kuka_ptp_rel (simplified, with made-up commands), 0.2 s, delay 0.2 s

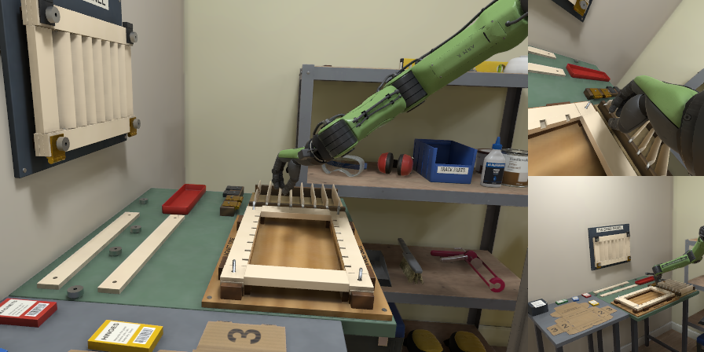R joints -15 54 85 -90 112, 277 -651 100, -9 -33 -94, -28 -90 34, 10, tips 15 34 124, 24 59 125, 6 59 125, -10 40 66. Torso joints 841. Base. Camera 1094 -77 364, -77 -60 -23, -62 78 4

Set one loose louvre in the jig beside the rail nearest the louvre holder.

PTP_REL {A1 -8.56, A2 4.79, A3 -3.98, A4 11.62, A5 3.67}
GRIP(0.0)
SET_thumb({thumb_x 0.5, thumb_y 3.8, thumb_z -0.9})
SET_index({index_x -0.5, index_y -1.4, index_z -0.4})
SET_middle({middle_x 0.0, middle_y -1.4, middle_z -0.5})
SET_ring({ring_x 0.0, ring_y -0.1, ring_z -1.7})
